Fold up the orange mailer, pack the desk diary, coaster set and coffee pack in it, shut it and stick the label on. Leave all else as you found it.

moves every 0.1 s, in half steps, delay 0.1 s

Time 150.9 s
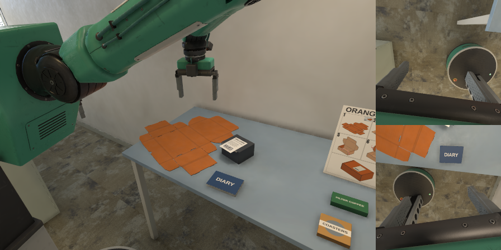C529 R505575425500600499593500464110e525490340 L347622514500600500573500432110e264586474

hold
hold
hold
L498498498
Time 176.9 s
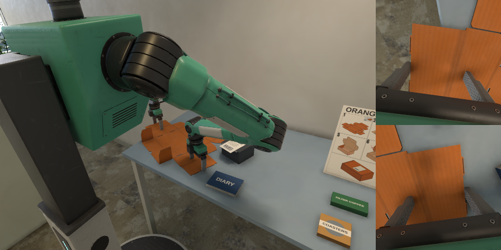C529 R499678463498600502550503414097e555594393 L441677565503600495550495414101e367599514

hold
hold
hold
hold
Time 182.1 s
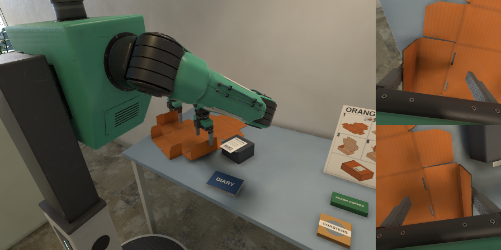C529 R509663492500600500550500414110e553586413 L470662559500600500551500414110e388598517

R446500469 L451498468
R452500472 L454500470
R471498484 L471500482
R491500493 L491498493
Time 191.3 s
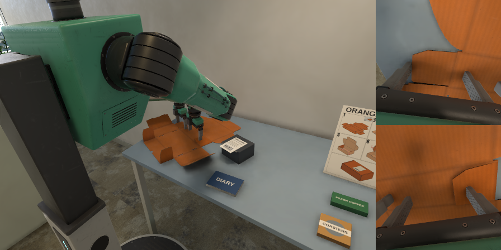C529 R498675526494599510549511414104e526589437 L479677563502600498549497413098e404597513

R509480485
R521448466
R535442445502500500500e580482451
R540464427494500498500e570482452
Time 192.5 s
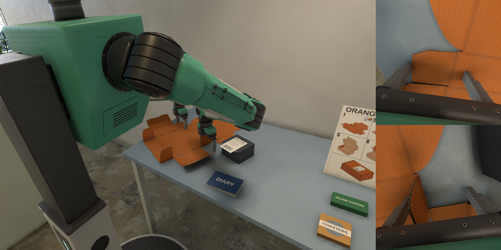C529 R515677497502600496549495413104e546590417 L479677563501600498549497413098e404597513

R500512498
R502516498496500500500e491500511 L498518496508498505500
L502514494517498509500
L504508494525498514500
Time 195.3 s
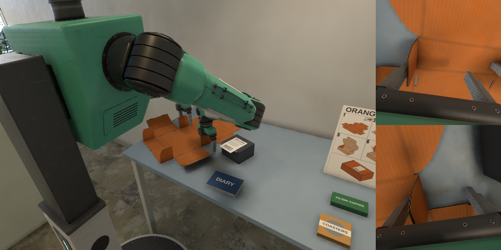C529 R515677497502600497550496413103e546590418 L489662544507599487549485414105e399599513

L531542442500500500500
L521548460502500502500e526510480
L512540479
L503528492
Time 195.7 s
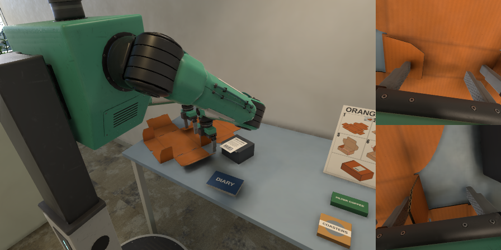C529 R515677497502600497550496413103e546590418 L495671533506599488549486414105e404603507

L500520496
L498524498
L498524498
hold
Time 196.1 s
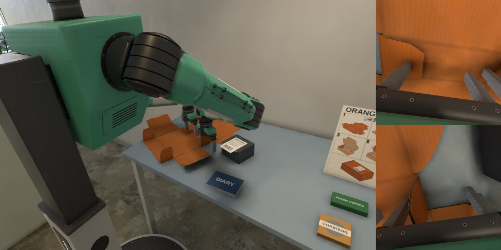C529 R515677497502600497549496413104e545590418 L495673533506599490549488414104e406603506

hold
R497472494494496498496 L491484509496500498500
R493428491496490500500 L482446523498500500500
R483400489502480502500e541458491 L471418536502500500500
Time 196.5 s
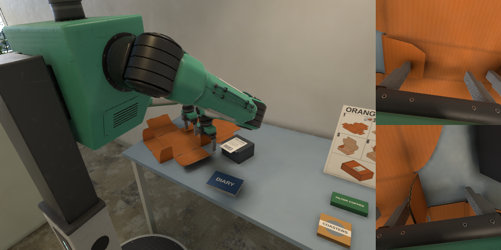C529 R514673496502600496551495414100e546589418 L494671535505599491550490414104e405604507

R472400478506470502500e541456487 L455420530506500502500
R464426471506462502500e529468490 L441438509506500502500
R461456469502456500500 L433458486506502502500
R461480467500450498500 L433482458506500504500
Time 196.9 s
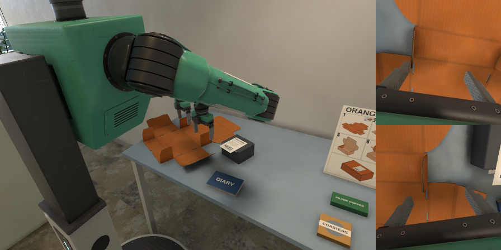C529 R508655492501600500571499429100e555581415 L484656539503600496550495413104e394601513

R461490467500448496500 L437500436506500504500
R459496462500448496500 L444516427506500504500
R457498462500448496500 L454532428504500502500
R457500464498446496500e499488512 L473556440504500502500e476520476
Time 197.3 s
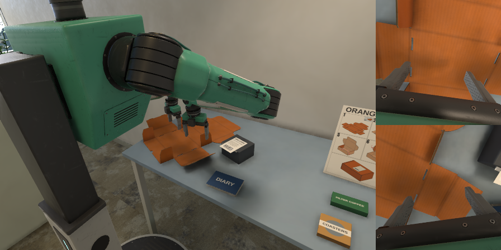C529 R499653484503600502593497462100e557579414 L471657526500600500550500413104e379604510

R455500468498446496500e496486520 L490576453
R448498472501448494500 L498578474502500502500
R438498473499448494500 L499570490
R426496476499448492500 L498546498
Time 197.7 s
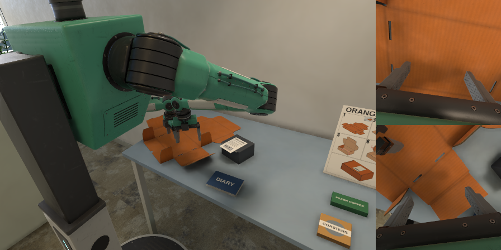C529 R488653478507600504600493503100e556577418 L468673518499600502550503413104e376609504

R413494483499448492500 L498524498
R409494488499450492500 L498516498
R414496493499454492500e445496562 L498522498
R448498496499470494500 L498528498
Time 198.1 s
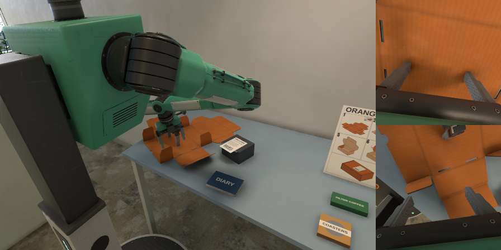C529 R469652474511599506590487541100e546577429 L468676518500600501549501413104e377610503

R486500499 L498532500
L498534498504500504500
hold
hold
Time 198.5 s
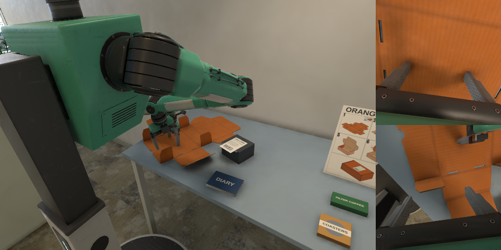C529 R465652474513599507586486549100e541576434 L468677518500600500549500413104e377610503

hold
hold
hold
hold
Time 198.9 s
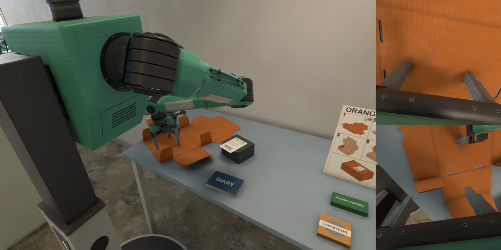C529 R465652474512599507586486549100e542577434 L468677518500600500549500413104e377610503

R504498502
hold
hold
hold
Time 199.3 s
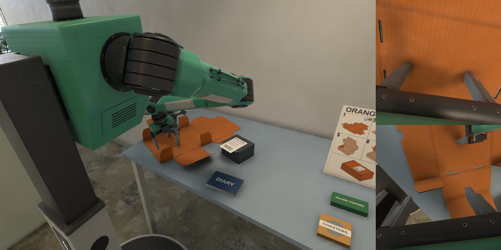C529 R466652474512599507586486549100e542576434 L468677518500600500549500413104e377610503

R496534496
R491568491
R489580489500498502500
R491570493
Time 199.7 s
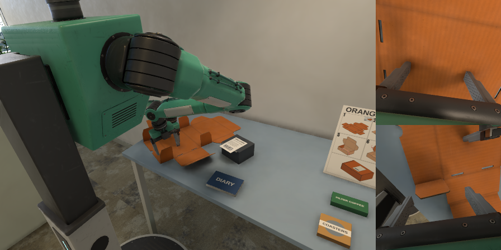C529 R464660473512599506586486549100e540581433 L468677518500600500549500413104e377610503

R500542498
R510510505e502496502
R517488507
R519478508
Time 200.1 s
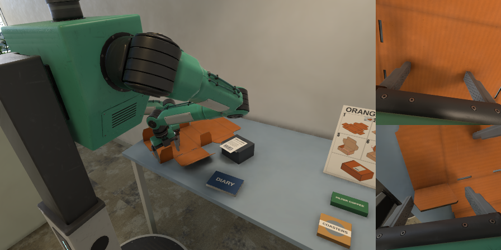C529 R464669473512599507586486550100e537585432 L468677518500600500549500413104e377610503

R523474510
R529470514
R542466522
R558464531
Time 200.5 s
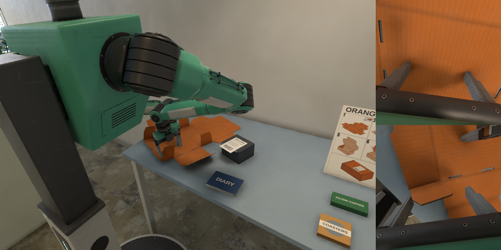C529 R469663475511599506586488550101e541581431 L469677518501600500549500413104e377610503

R571472540 L494534498
R577484545 L494534498
R575502542e521476494
R565518538e512486497
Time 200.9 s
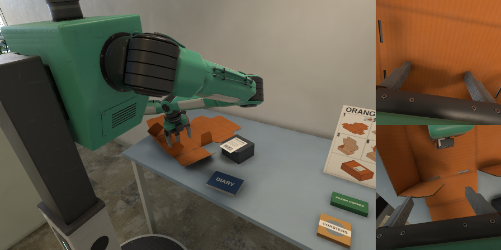C529 R482656483509599506586489550100e549574429 L469677518501600500550500413104e377610503

R552528528e504498498
R536530521
R521524510
R510518503
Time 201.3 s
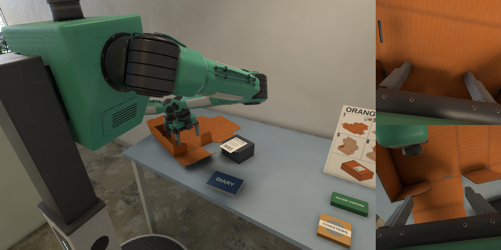C529 R490659488509599506586490550100e551571428 L469677518501600500550500413104e377610503

hold
hold
R516478505
R527446512503502492497
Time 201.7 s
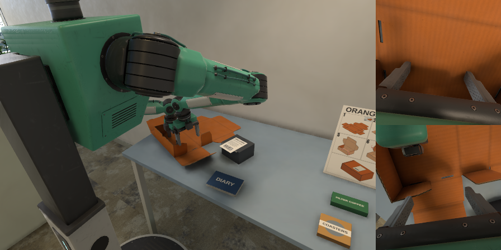C529 R491658488508600505586490550100e551572428 L469677518501600500550500413104e377610503

R548456528498500500500
R569490540493500509500
R579510545493500513500
R575512542493500513500e506494495
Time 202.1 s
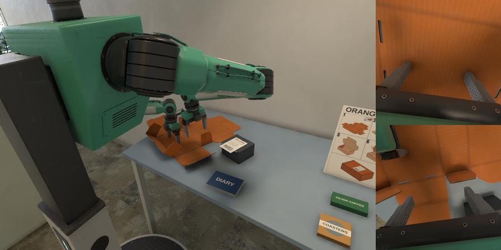C529 R500652494506600503586493550097e555567426 L469677518501600500550500413104e377610503

R546508526
R515502511500500502500
hold
hold
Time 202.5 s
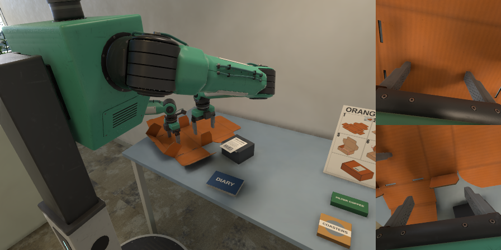C529 R511653500500600500586500550097e556566426 L469677518501600500550500413104e377610503

hold
hold
R500502500
R498502500
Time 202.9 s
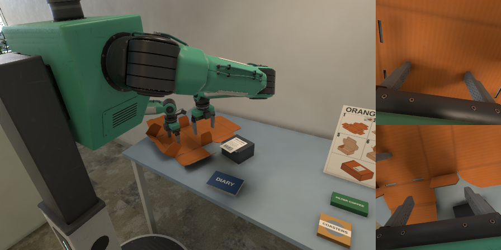C529 R511653500500600500586500550097e556566426 L469677518501600500550500413104e377610503

hold
hold
hold
R508536505
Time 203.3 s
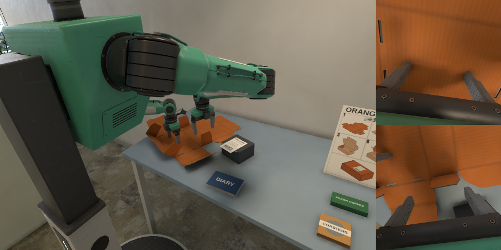C529 R510654500500600500586500550097e556566426 L469677518501600500550500413104e377610503

R513570509
R515584509
R513576509
R504544502e483518507
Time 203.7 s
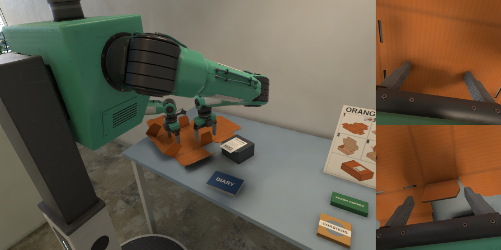C529 R513666501500600500586500550097e552573426 L469677518500600500550500413104e377610503

R494510496
R487490491
R485482487
R483476485
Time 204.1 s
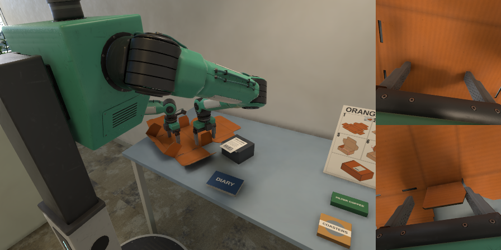C529 R511670500500600500586500550098e550575427 L469677518501600500550500413104e377610503

R474472480498498502504
R456462472493498509500
R439454465488500519507
R421454457484500525500
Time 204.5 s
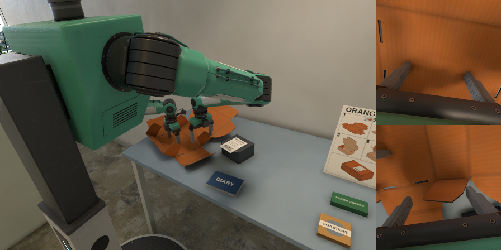C529 R505662496497600498586504550110e553572425 L469677518500600500550500413104e377610503

R416462455484498529500e502502496
R419480457484498527500
R431496464486500521500
R444512471491500515500
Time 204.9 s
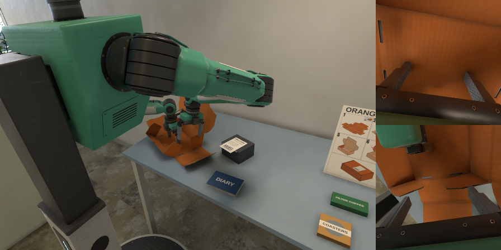C529 R489655487480597489584523549110e554572424 L469677518501600500550500413104e377610503

R458522476
R477516486
R483514491496498506500
R489512493
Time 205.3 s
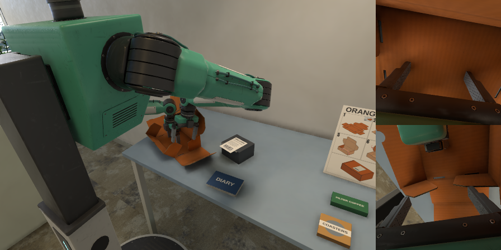C529 R483656484477597488584526548110e553575423 L469677518500600500550500413104e377610503

hold
hold
R489510493
R487512491496498506500
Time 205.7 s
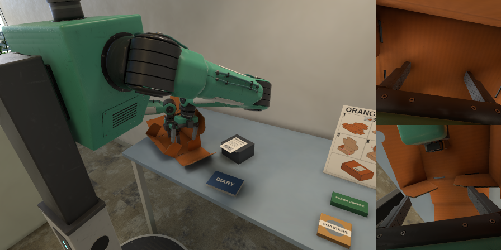C529 R483656484477597487584526548110e553575424 L469677518500600500550500413104e377610503

R485520491500498498500
R485530491505498492500
R487530491502498494500
R495532494
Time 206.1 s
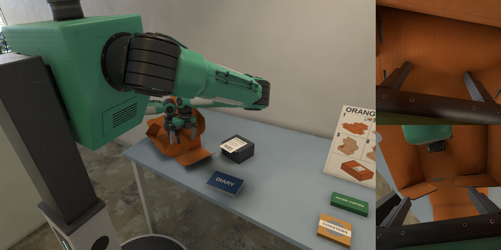C529 R481657484483598492585519550110e552575424 L469677518501600500550500413104e377610503

R510532501
R516532503496500502485
R521534508
R520536506498500498479
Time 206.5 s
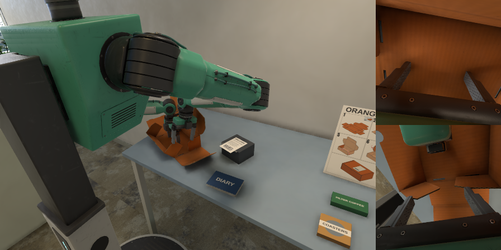C529 R483658484480597489584523549094e552576424 L469677518501600500550500413104e377610503

R525538508503500490500
R516540503505498484482e491502509
R518544504508500479500e491500511
R510540499510500479488
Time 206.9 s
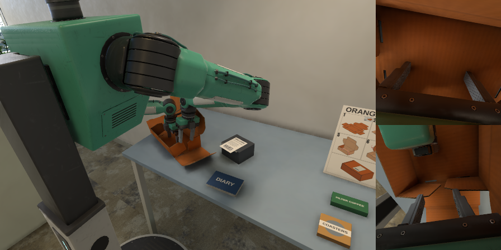C529 R487659487485599493585517550054e552575425 L469677518501600500550500413104e377610503

R510542497508500481500
R502534494503500488495
hold
R499530492
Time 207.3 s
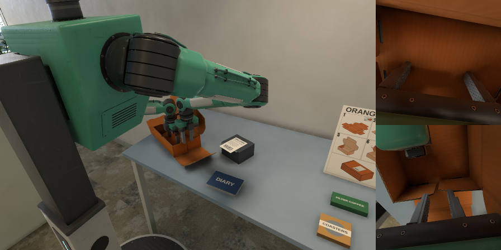C529 R488661488496600500586504550034e551574426 L469677518501600500550500413104e377610503

hold
hold
L494482499
R499528492 L494432501
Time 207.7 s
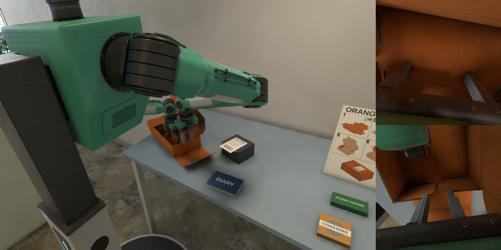C529 R488661488496600500586504550034e551574426 L469676518500600500550500413104e377610503

R499526490496500500500 L497390510
R499524490 L488388519502500500460
R499522490 L470422552501500494460
L451462584499498488460
